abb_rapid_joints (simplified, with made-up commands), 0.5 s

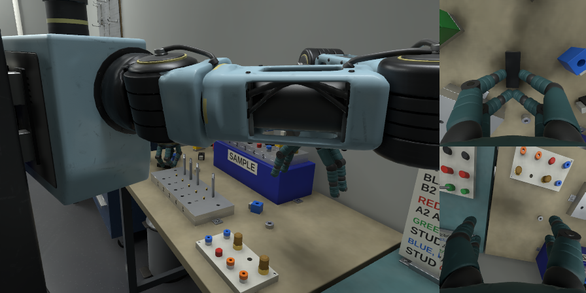R joints 100 76 -94 125 -85 94 139, 385 -284 1045, 0 0 -100, 0 100 0, 112, tips 19 -66 131, 19 66 131, -19 66 131, -19 -66 131. L joints 82 57 -104 85 -93 69 45, 504 339 872, 0 0 -100, 96 28 0, 17, tips 19 16 130, 19 -17 131, -19 -6 127, -19 6 127. Torso joints 742. Base. Camera -158 -541 1288, 70 65 -30, 69 -73 2
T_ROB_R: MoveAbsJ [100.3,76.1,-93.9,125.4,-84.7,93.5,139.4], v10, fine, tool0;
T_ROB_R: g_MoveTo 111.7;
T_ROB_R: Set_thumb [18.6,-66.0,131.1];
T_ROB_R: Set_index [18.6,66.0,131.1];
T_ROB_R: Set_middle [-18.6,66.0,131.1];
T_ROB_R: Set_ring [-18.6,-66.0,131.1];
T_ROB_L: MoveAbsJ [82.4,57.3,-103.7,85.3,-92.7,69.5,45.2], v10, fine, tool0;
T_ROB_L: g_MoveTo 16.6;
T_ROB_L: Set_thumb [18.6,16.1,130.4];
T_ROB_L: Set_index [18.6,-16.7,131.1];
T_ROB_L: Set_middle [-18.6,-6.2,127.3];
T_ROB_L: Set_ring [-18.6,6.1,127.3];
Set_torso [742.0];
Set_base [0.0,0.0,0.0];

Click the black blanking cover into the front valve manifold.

T_ROB_R: Set_thumb [18.6,-65.8,131.2];
T_ROB_R: Set_index [18.6,65.7,131.2];
T_ROB_R: Set_middle [-18.6,65.7,131.2];
T_ROB_R: Set_ring [-18.6,-65.7,131.2];
T_ROB_L: MoveAbsJ [90.4,63.0,-100.9,109.9,-93.7,79.7,30.5], v200, fine, tool0;
T_ROB_L: g_MoveTo 2.0;
T_ROB_L: Set_thumb [18.6,5.4,126.6];
T_ROB_L: Set_index [18.6,-0.4,124.5];
T_ROB_L: Set_middle [-18.6,-0.4,125.3];
T_ROB_L: Set_ring [-18.6,0.4,125.3];
